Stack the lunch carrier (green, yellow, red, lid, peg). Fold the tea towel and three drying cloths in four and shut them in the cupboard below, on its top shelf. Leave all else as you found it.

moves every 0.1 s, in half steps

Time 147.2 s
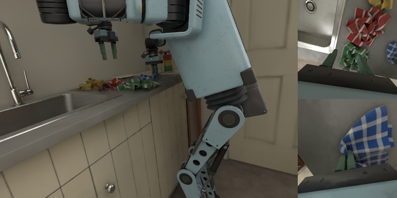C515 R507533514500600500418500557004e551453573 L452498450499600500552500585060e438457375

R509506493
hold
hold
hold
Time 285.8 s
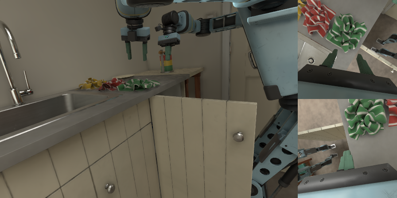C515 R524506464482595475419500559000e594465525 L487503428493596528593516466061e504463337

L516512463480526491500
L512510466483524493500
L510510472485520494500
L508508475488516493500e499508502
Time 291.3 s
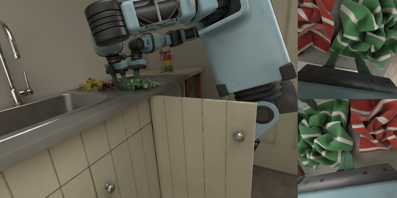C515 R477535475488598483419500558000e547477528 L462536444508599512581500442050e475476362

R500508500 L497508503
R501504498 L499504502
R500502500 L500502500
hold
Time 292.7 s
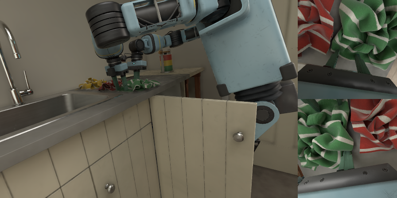C515 R477536475488598483419500558000e547477528 L462538444508599511581500441048e475477363

hold
hold
L499506502500500500504
L499506502500500500497
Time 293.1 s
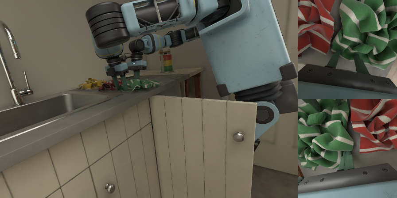C515 R477536475488598483419500558000e547477528 L462538444508599511581500442044e475477363

L500506500
hold
hold
L498506499500500500493
hold
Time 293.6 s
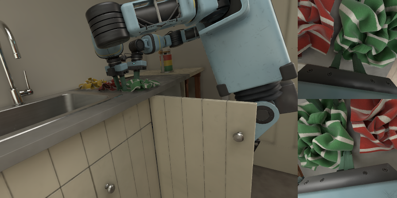C515 R477536475488598483419500558000e547477528 L462538444508599511581500442031e475477363

hold
R500508500 L500508500
L500506500500500500495
hold
R500506500 L498508499500500500494
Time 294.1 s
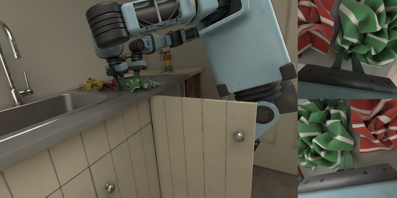C515 R477536475487598483419500558000e547478528 L462538444508599511581500442027e475477363

hold
L500506500500500500494
hold
R500508500 L500506500500500500494
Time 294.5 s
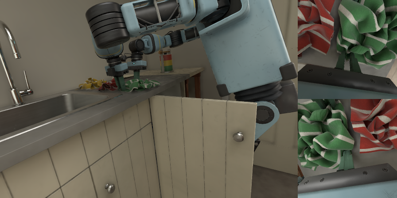C515 R477536475488598483419500558000e547478528 L462538444508599511581500442015e475477363

hold
R500506500 L500508500500500500496
hold
hold
R500508500 L498506499
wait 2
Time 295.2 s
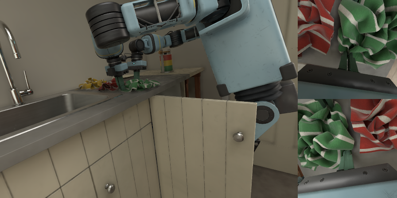C515 R477536475487598483419500558000e547478528 L462538444508599511581500442005e475477363

L500508500
R500506500
hold
R500508500 L500506500
hold
hold
hold
R500506500
L500508500
hold
R500508500
L498506499
hold
L500508500
hold
hold
L500506500
R500506500
hold
L500508500
R500508500
hold
L500506500
hold
L500508500
R500506500
hold
hold
R500508500 L500506500
hold
hold
hold
L500508500
R500506500
hold
R500508500
hold
L500506500
hold
hold
L500508500
R500506500
hold
hold
R500508500 L500506500
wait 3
L500508500
hold
hold
R500506504
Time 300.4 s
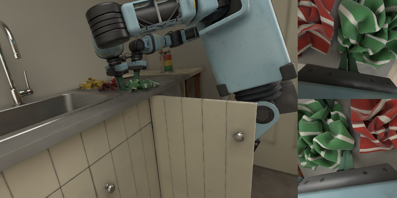C515 R477536475487598483419500558000e547478528 L462538444508599511581500442005e475477363

R502506516
R502508527
R503508529
R503510529
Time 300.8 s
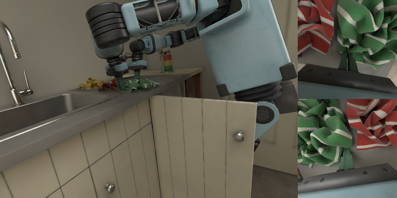C515 R478536479487598483419500558000e548478531 L462538444508599511581500442005e475477363

R503510529
R503510529
R502510531
R502510531
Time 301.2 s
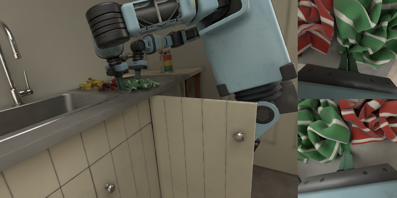C515 R478536485487598482419500558000e550478535 L462538444508599511581500442005e475477363

R503512529
R505510530
R511510531
R513512530
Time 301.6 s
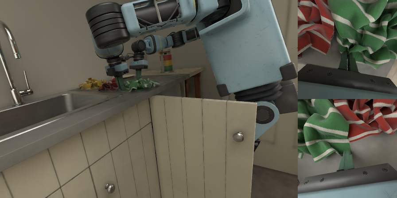C515 R479536490487598483419500558000e553478539 L462538444508599511581500442005e475477363

R515512530
R515512530
R515512530
R515512530
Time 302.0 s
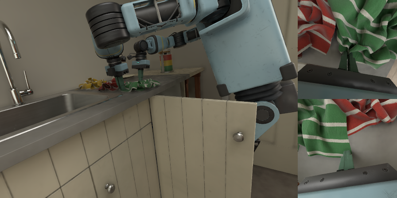C515 R482536496487598483419500558000e556479544 L462538444508599511581500442005e475477363

R515512530
R515512530
R515512530
R511512524
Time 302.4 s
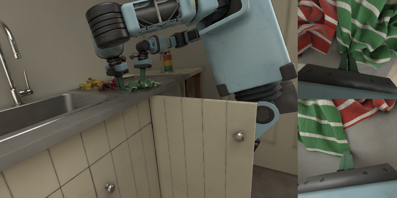C515 R485536502487598483419500558000e560479548 L462538444508599511581500442005e475477363

R507512514
hold
hold
hold
hold
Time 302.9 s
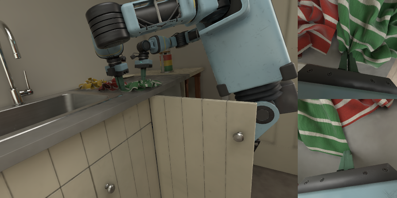C515 R486536503487598483419500558000e561479549 L462538444508599511581500442005e475477363

R499492502
R502482501501502498517
R502484494503512497500
R504492491504522495533
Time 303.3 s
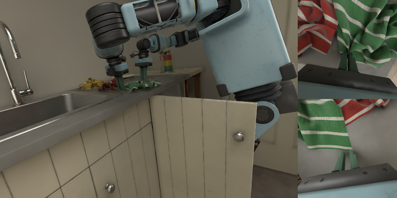C515 R487533503488598485423500563022e560478549 L462538444508599511581500442005e475477363

R505496487504526495500
R507498488504528495521
R507498488505528493500
R505500487505526493500
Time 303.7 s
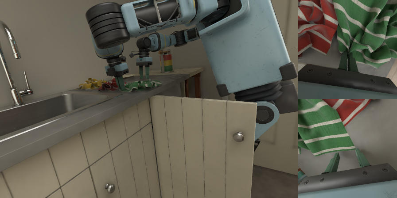C515 R488532500489599490436500576050e559476548 L462538444508599511581500442005e475477363

R503510493503516497500
R502520496
R500526500
R498526499
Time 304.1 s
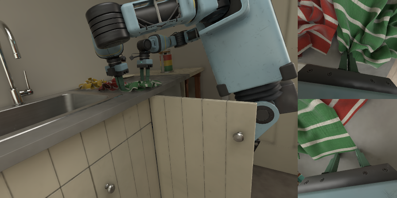C515 R489536499489599492441500581050e558478547 L462538444508599511581500442005e475477363

R498516499
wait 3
R498508499
hold
R498506499
hold
hold
R498506499500500500492
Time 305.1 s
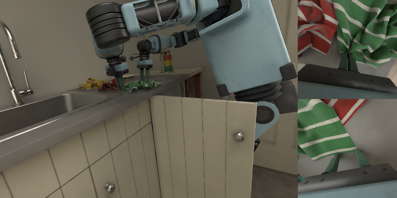C515 R489536499489599493441500581050e558478546 L462538444508599511581500442005e475477363

hold
hold
hold
R497506501500500500496
